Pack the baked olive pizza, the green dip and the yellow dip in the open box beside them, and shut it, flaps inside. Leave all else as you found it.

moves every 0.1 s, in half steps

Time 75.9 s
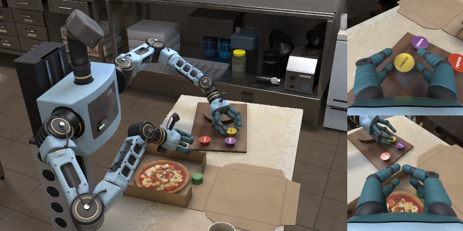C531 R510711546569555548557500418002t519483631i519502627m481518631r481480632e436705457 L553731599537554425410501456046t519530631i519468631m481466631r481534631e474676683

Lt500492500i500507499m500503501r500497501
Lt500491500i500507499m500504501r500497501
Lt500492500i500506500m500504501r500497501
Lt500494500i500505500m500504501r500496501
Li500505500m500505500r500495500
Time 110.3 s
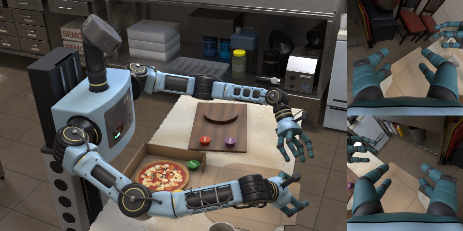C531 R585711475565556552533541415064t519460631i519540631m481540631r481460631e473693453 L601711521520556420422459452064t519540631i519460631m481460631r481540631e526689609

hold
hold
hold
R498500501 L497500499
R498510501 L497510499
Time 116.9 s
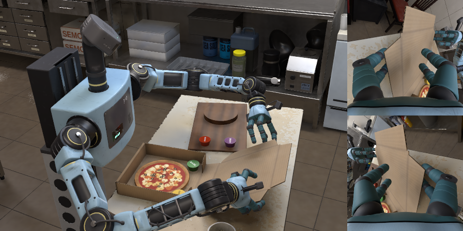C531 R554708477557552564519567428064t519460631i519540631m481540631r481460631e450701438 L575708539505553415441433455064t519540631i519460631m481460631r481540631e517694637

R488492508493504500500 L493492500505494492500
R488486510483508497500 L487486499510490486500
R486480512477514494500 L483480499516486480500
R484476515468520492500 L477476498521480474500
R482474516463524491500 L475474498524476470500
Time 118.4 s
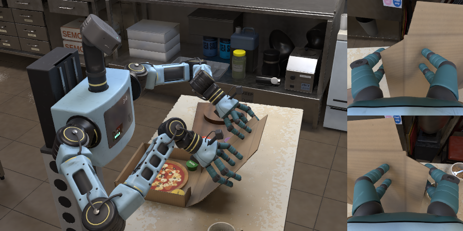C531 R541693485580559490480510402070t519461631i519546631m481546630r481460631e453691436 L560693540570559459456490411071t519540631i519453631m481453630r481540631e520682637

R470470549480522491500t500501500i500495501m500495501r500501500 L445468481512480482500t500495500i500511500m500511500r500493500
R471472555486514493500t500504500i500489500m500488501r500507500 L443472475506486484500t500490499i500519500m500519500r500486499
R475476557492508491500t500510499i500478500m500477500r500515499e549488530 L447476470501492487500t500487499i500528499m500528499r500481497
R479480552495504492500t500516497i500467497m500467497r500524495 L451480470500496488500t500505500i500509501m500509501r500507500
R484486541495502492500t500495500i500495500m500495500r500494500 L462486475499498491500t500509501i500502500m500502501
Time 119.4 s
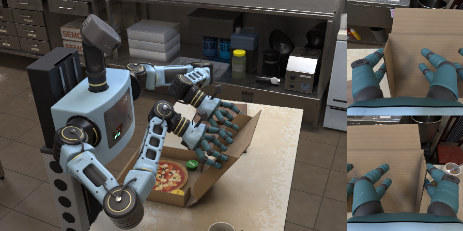C531 R536686497583550478472503404070t519461631i519546631m481546631r481461631e465688443 L549686535580551467464497407068t519540631i519455631m481455631r481540631e526680623

Ri500491500m500491501 Li500510500m500510499
Ri500490500m500490500 Li500511500m500511499
Ri500489500m500489500 Li500512500m500512499
Ri500488500m500488500 Lm500512499
Ri500487500m500487500 Li500512499m500512499
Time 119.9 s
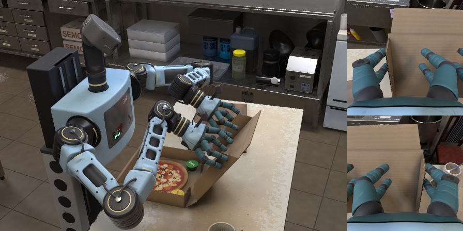C531 R536686497583550478472503404068t519460631i519544631m481544631r481460631e465688443 L549686535580550467463497407065t519540631i519458631m481458631r481540631e526680623

Ri500487499m500487500 Lm500512500
R499502506i500487499m500487499 Li500511499m500512500
Li500511499
Rm500488499
R499500506i500489500
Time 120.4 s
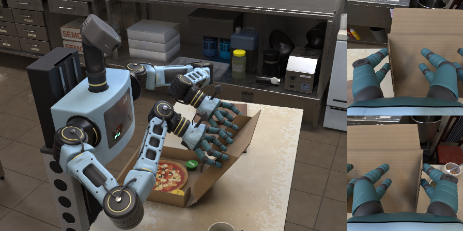C531 R536686497583550478472503404064t519460631i519540631m481540631r481460631e465689443 L549687535580551467463497407062t519540631i519461631m481460631r481540631e526680623

Rm500489500 Li500509500
hold
hold
hold
Ri500491499
Ri500492499 Li500508500m500509500
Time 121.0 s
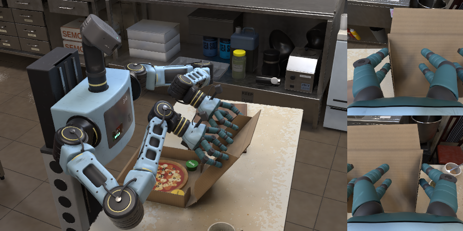C531 R536686497583550478472503404062t519460631i519539631m481539631r481460631e465689443 L549686535580551467463497407062t519540631i519461631m481461631r481540631e526680623

R501500504 L498500497 B499500500
R503500505m500491500 L499500496 B498500500
R505500504 L502500496i500507499 B497500500
R507500503i500493500 L504500495 B497500500
R510500501 L507500493 B496500500
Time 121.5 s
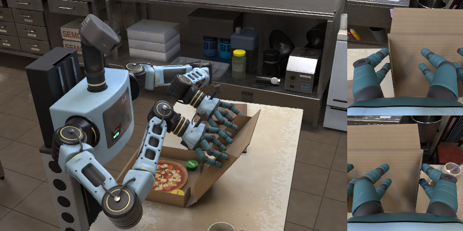C531 R535686497583550478472503404062t519460631i519539631m481539631r481460631e464689444 L548686535580550467463497407062t519540631i519461631m481461631r481540631e525680623

R512502500m500491499 L511500491m500508500 B494500500
R513502498m500492499 L512500492i500506500 B493500500
R514500500i500494499 L512500492 B492500500
R518500498 L515500490 B492500500
R521502496 L520502490 B491500500
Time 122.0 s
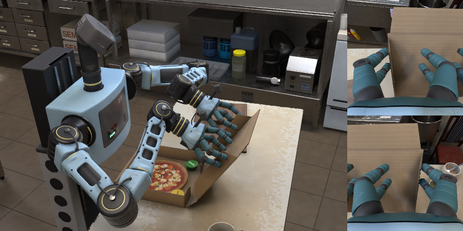C531 R535686497583550478472503404062t519460631i519539631m481539631r481460631e461689445 L548686535580551467463497407062t519540631i519461631m481460631r481540631e521680624

R523502495 L521502489 B490501500
R526502495 L523502487 B489501500
R526500495 L523500487 B489500500
R528500496i500495500m500493500 L525500486i500505499m500507499 B488500500
R531502492e505494504 L528502484 B487500500
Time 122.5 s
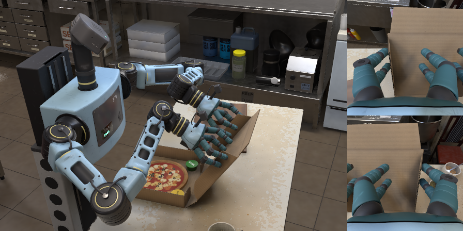C531 R535686497583550478472503404063t519460631i519539631m481540631r481460631e456689447 L548686535580551467463497407063t519540631i519460631m481460631r481540631e516680625

R532500494 L529500486 B486500500
R532500494 L531500485 B486500501
R534502490 L532500484i500505500 B485500500
R537502490 L535502484 B484500500
R538502489 L535502484 B484501500
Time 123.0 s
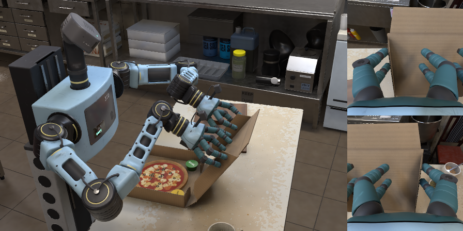C531 R535686497583550478472503404063t519460631i519540631m481540631r481460631e450688451 L548686535580551467463497407063t519540631i519460631m481460631r481540631e510679626

R537502490m500493499 L535502484 B484501500
R539502491 L538502485 B483500500
R541502490 L540502484 B483500500
R540500488e511494510 L538500482 B483500501
R543500489i500495500e511494510 L538500482 B482500500
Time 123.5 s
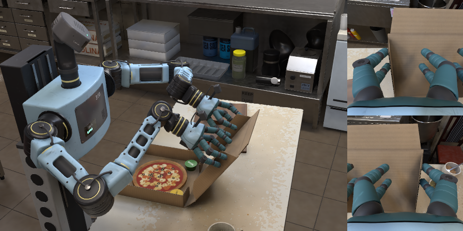C531 R535686497583551478473503404063t519460631i519540631m481540631r481460631e444688455 L548686535580551467464497407063t519540631i519460631m481460631r481540631e502679627

R543500489e511494510 L540500481m500507500 B482500500
R543500489e512496511 L538500482 B482501500
R543500489m500493500 L540500481 B482501500
R546502489 L541500483 B482500500
R543500489 L541500483 B482500500
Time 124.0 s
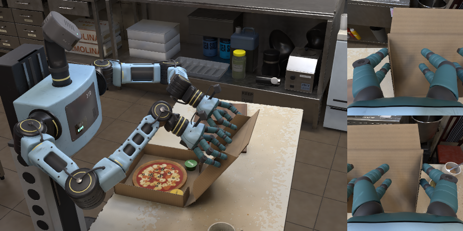C531 R535686497583551478472503404064t519460631i519540631m481540631r481460631e437686460 L547686535580551467464497407063t519540631i519460631m481460631r481540631e494679626

R543500489 L540500481i500505500 B482500501
R543500489 L540500481 B482500500
R543500489 L541500483 B482500500
R543500489m500492500 L540500481 B482501500
R541500490 L538500482 B483501500
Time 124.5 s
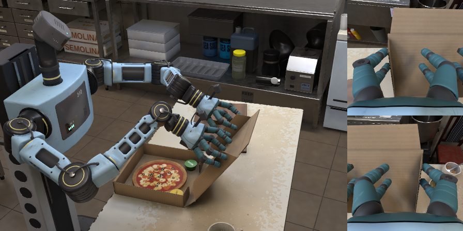C531 R535686497583551478473503404064t519460631i519540631m481540631r481460631e431685467 L547686535580551467464497407063t519540631i519460631m481460631r481540631e485678625

R539500491 L538500482 B483500500
R539502491e516488518 L538500482 B483500501
R538500489i500494500 L536500481 B484500501
R538500492 L535500484 B484500500
R538500492 L535500484 B485500500
